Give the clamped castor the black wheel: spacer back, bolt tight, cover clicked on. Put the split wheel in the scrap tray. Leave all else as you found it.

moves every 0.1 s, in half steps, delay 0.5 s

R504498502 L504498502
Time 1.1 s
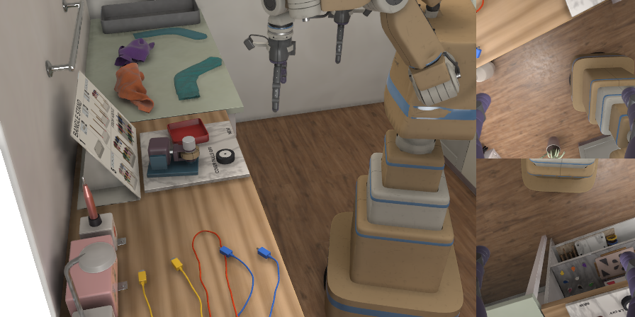C535 R573657622500600500480500402126t500426646i500574647e607585669 L520645531500600500520500598126t500575646i500426647e579585535

hold
L504500500498498500500
R502498502 L504502498498494498500
L506504496496488496500
L508508492494484496500
L508512488492480494500
L508514486490478494500e482514504
L510516484488474492500e478516507
L512518482486468492500e480514511
L515520480482464492500e478516515
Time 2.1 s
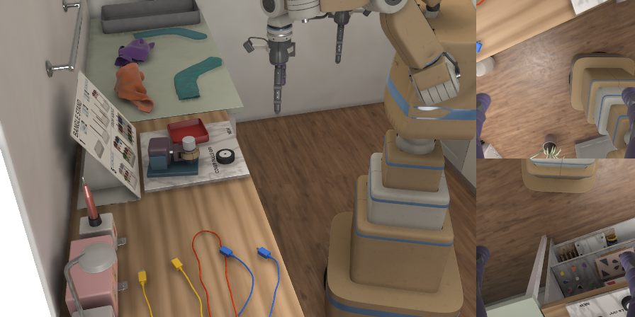C535 R573657622500600500480500402126t500426646i500574647e607585669 L521646530503600497512502599126t500575646i500426647e579585536

L517520478480460493500e478520513
L517520476476456493500e478520513
L519522471474454493500e476522515
L521522469470450493500e474524517
L523520469466448495500e474526519
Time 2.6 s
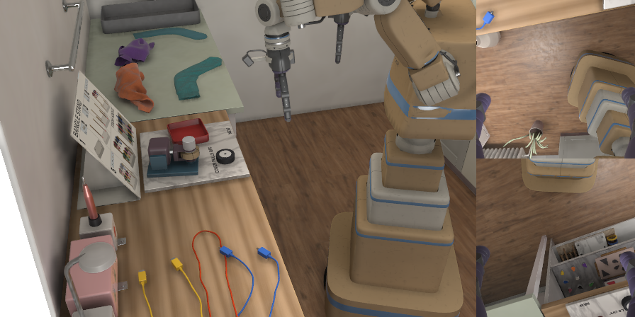C535 R573657622500600500480500402126t500426646i500574647e607585669 L523651524511599488486514598126t500575646i500426647e575588539

L523518469462446497500e475528521
L527516467456444499500e473532523
L527512467452442501500e473534523
L529510467448442503500e475534523
L529506469444442508500e475538523
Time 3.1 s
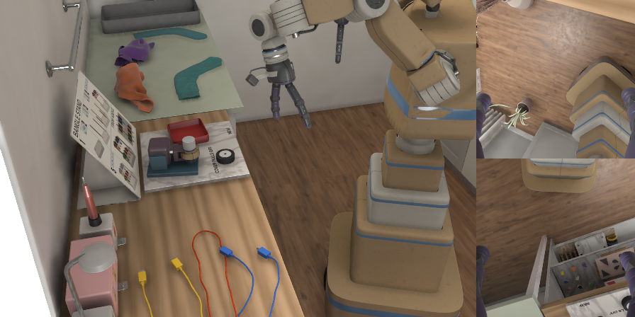C535 R573657622500600500480500402126t500426646i500574647e607585669 L528657516526592472449538577126t500575646i500426647e570593544

L529502471438444510500e475542527
L529498473432446514500e475546527
L529494475426446518500e477548529
L527490479423452520500e479550527
L526484481417454524500e481552529
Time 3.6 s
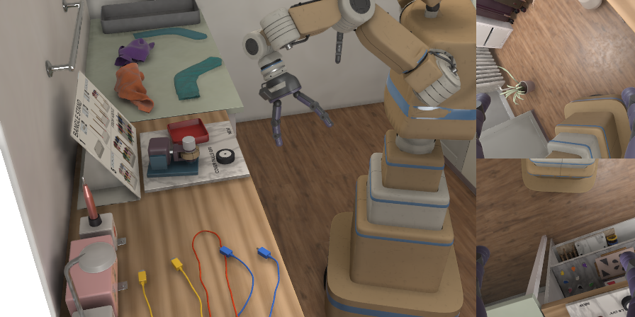C535 R573657622500600500480500402126t500426646i500574647e607585669 L534661507544576453421558519126t500575646i500426647e564601551

L522480485413460528500e483554528
L520474487407466533500e485560530
L512460486397476535500e485572528
L498442484391488533500e485582522
L482428488397502525500e484586516
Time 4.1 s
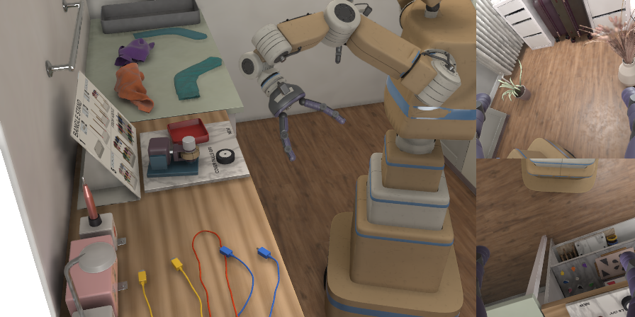C535 R573657622500600500480500402126t500426646i500574647e607585669 L541659500560547436420531448126t500575646i500426647e558614559

L470420501404514515500e488588510
L459420521408522508500e492590508
L449426547408530506500
L444436574408538502500
L448450591414538498500
